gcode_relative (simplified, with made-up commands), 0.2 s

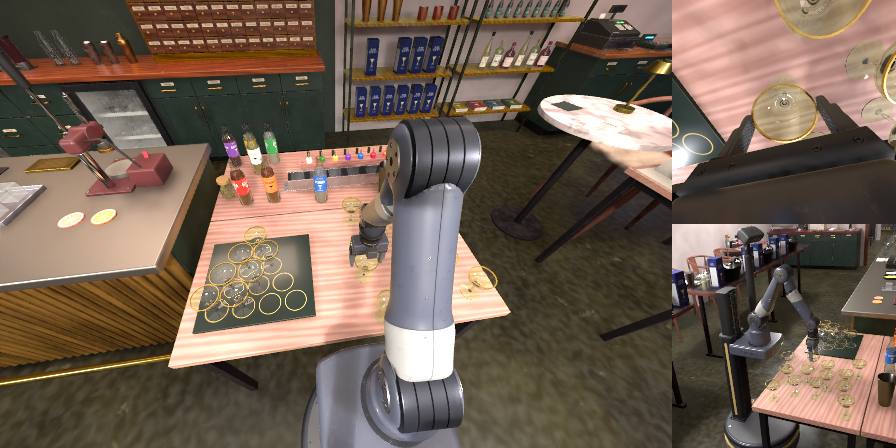R 442 -13 100, 0 0 -100, 1 -100 0, 89. Base. Head -7 48. Camera 19 144 777, 66 -8 -74, -12 -99 0

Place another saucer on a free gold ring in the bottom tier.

G91 G1 X0.0 Y0.1 Z-0.2 A0.0 B0.0 C0.0 S87.7
